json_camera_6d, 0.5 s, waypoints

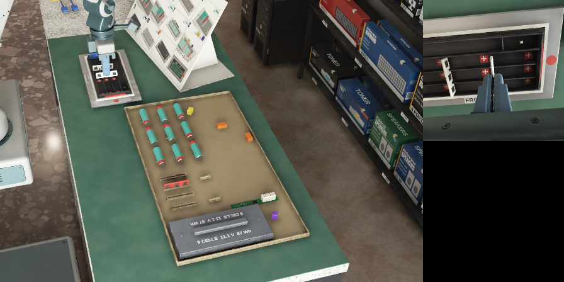R -312 -209 1831, -3 75 66, 29 64 -71, 2. Base. Camera 1105, 4 -76 -65
{"arm": {"position": [-0.312, -0.209, 1.831], "rotation": [0.955, -0.170, 0.241, 0.294, 0.636, -0.714], "gripper": 0.002}, "base": [0.000, 0.000, 0.000]}

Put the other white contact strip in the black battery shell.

{"arm": {"position": [-0.313, -0.202, 1.838], "rotation": [0.955, -0.170, 0.242, 0.294, 0.636, -0.714], "gripper": 0.000}, "base": [0.000, 0.000, 0.000]}
